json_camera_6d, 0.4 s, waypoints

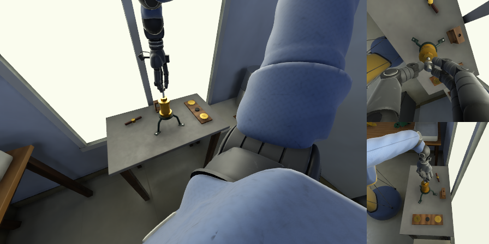R -110 -185 636, 1 70 71, 12 -70 70, 16, tips 0 -20 176, 15 19 178, -15 19 178. Base. Camera 607, 0 -70 -71
{"arm": {"position": [-0.110, -0.185, 0.636], "rotation": [-0.993, -0.080, 0.089, 0.120, -0.705, 0.699], "gripper": 0.016, "thumb": [0.000, -0.020, 0.176], "index": [0.015, 0.019, 0.178], "middle": [-0.015, 0.019, 0.178]}, "base": [0.000, 0.000, 0.000]}

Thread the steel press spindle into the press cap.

{"arm": {"position": [-0.110, -0.178, 0.642], "rotation": [-0.993, -0.079, 0.089, 0.119, -0.705, 0.699], "gripper": 0.001, "thumb": [0.000, -0.006, 0.170], "index": [0.015, 0.007, 0.174], "middle": [-0.015, 0.006, 0.173]}, "base": [0.000, 0.000, 0.000]}
